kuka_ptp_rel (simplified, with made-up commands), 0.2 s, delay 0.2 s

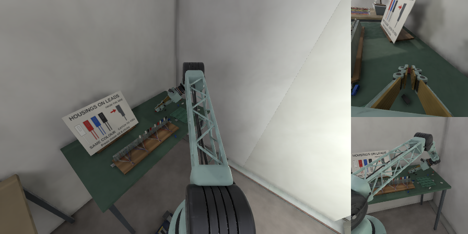R joints 50 78 53 51 80 -133, 836 -549 38, 41 71 -58, 86 -51 -1, 10. Torso joints 181. Camera 35 145 820, 49 -58 -65, -76 -64 0

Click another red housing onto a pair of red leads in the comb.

PTP_REL {A1 -1.87, A2 -5.43, A3 7.54, A4 -3.61, A5 -6.98, A6 7.72}
GRIP(0.0)
